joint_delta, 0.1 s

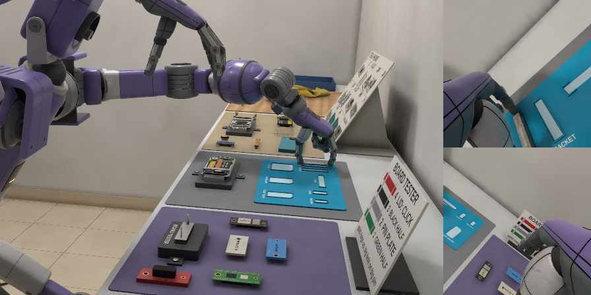R joints 28 130 52 112 -66 79 -130, 442 -199 282, 0 0 -100, 100 0 0, 96, tips 15 -12 123, 21 106 124, 4 106 125, -13 107 122. L joints 129 34 -87 67 63 -65 30, 738 215 19, 4 15 -99, -100 9 -2, 41, tips 17 -9 124, 15 -85 125, 6 -45 63, -10 -43 56. Torso joints 252. Base. Camera 554 -1121 396, -4 97 -26, 100 6 4

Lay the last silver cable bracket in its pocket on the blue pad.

L501500501500500499500501t499500500i499500500m500499507r500501504
